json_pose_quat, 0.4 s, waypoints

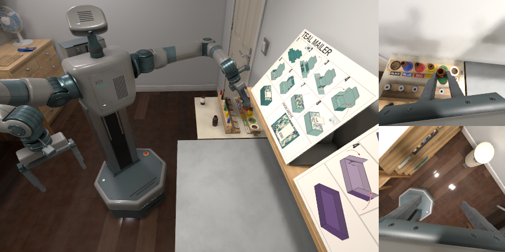R 436 -372 236, 0 0 -100, 0 -100 0, 128. L 563 596 161, 37 37 -85, 86 -49 15, 32. Base. Camera 1061 -334 856, -55 51 -66, 68 73 0
{"right": {"position": [0.436, -0.372, 0.236], "rotation": [0.000, -1.000, 0.000, 0.001], "gripper": 0.128}, "left": {"position": [0.563, 0.596, 0.161], "rotation": [0.066, -0.823, -0.500, -0.262], "gripper": 0.032}, "base": [0.000, 0.000, 0.000]}

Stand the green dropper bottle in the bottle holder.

{"right": {"position": [0.436, -0.372, 0.235], "rotation": [0.001, -1.000, 0.000, 0.000]}, "left": {"position": [0.602, 0.622, 0.113], "rotation": [0.148, -0.837, -0.399, -0.344], "gripper": 0.000}}
